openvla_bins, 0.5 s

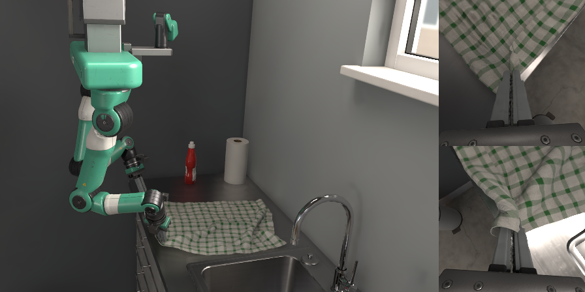R -207 334 1637, 4 64 77, 93 25 -25, 2. L -320 218 1952, 36 93 2, -46 20 -87, 2. Base. Camera 927, 6 -94 -33

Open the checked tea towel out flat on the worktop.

108 146 128 118 122 134 18 108 146 128 130 126 142 0 128 128 128
